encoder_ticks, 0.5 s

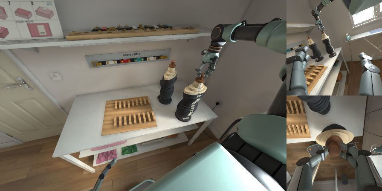R joints -19 122 70 126 -82 89, 450 -624 454, 0 0 -100, -26 -97 0, 23, tips 0 -20 145, 12 21 146, -12 19 146. L joints -50 6 138 -82 77 154, 194 17 309, 15 -99 5, -90 -16 -40, 126, tips 0 75 145, 12 -74 147, -12 -74 147. Torso joints 796. Base. Head -26 43. Camera 124 -38 783, 66 -32 -68, -44 -90 0
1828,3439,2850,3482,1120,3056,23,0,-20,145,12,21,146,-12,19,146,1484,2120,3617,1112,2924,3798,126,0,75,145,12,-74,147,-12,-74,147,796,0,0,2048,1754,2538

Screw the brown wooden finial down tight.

1817,3446,2843,3490,1126,3773,8,0,7,131,12,-2,137,-12,-2,138,1485,2117,3617,1110,2926,3800,126,0,75,145,12,-74,147,-12,-74,147,796,0,0,2048,1755,2538
